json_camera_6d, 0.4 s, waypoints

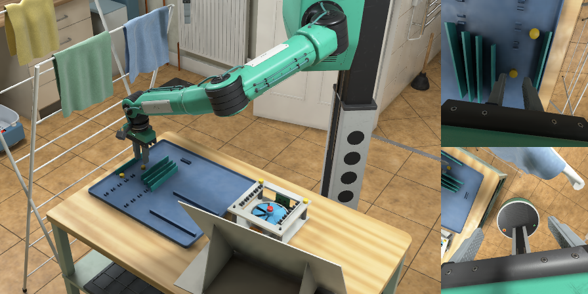R -114 -460 1900, 0 82 58, -6 -58 81, 110. L -266 36 1865, -1 82 57, -76 -38 53, 28. Base. Camera 2018, 1 -82 -58
{"right": {"position": [-0.114, -0.460, 1.900], "rotation": [-0.998, 0.033, -0.052, -0.062, -0.577, 0.814], "gripper": 0.110}, "left": {"position": [-0.266, 0.036, 1.865], "rotation": [-0.647, 0.435, -0.626, -0.762, -0.376, 0.527], "gripper": 0.028}, "base": [0.000, 0.000, 0.000]}

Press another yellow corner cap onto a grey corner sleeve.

{"right": {"position": [-0.114, -0.460, 1.899], "rotation": [-0.998, 0.032, -0.053, -0.062, -0.577, 0.815], "gripper": 0.110}, "left": {"position": [-0.264, 0.038, 1.866], "rotation": [-0.646, 0.441, -0.623, -0.763, -0.378, 0.525], "gripper": 0.028}, "base": [0.000, 0.000, 0.000]}
